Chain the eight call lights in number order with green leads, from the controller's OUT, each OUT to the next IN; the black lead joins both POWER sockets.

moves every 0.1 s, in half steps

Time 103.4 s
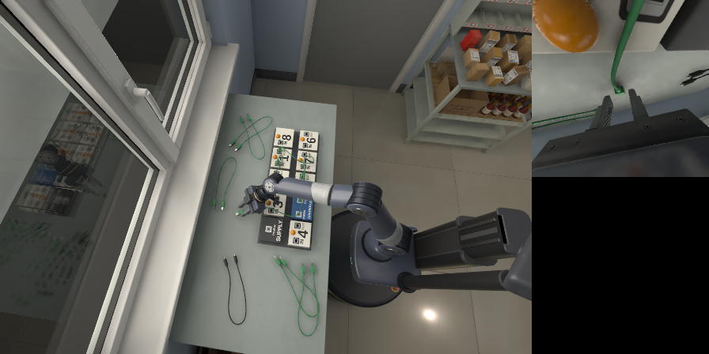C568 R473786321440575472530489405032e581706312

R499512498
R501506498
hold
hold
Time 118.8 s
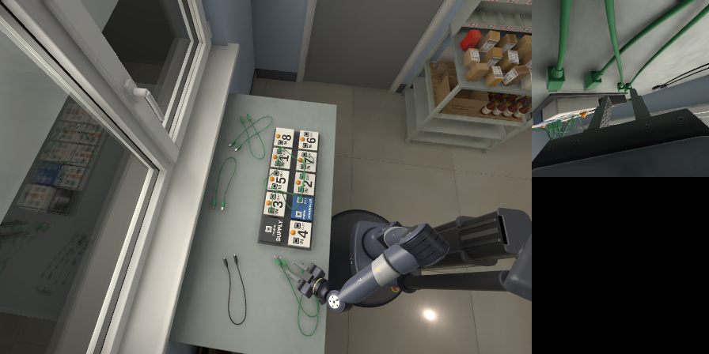C568 R526783264437557552436500423036e610692273

R488506508500532500500
R488510510500526500500
R489514512500518500500
R493518511
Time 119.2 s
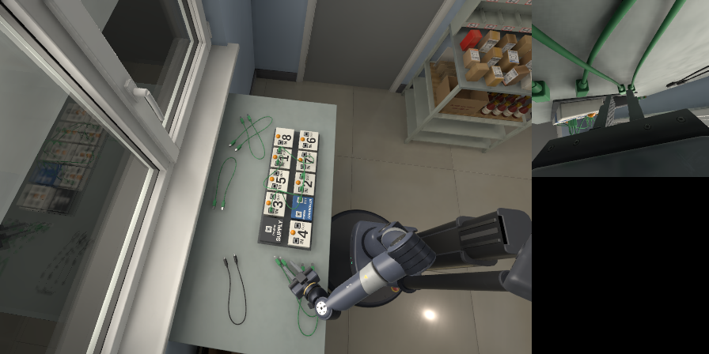C568 R523785266449557564422500437024e603695268

R496518507501502502500
R499512504
R499508502500500500500
R495506506
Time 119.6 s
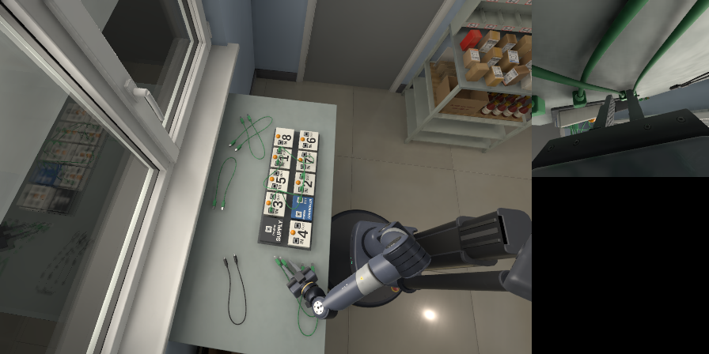C568 R522788267449557565421500438024e600697267

R493502511
R491500513
R491500513
R495500510
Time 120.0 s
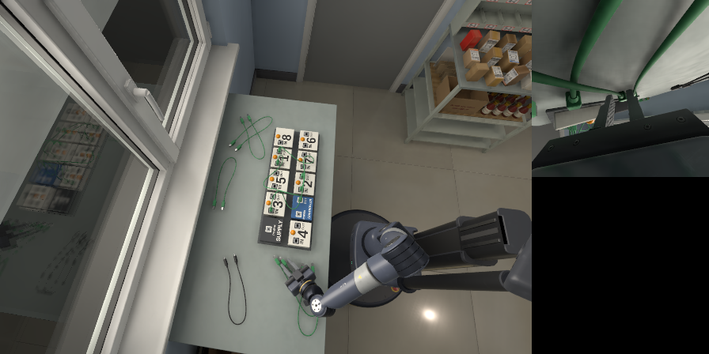C568 R521789269449557565421500438024e600697267

R495500506500500500476
R497500503
R496500501
R498500501
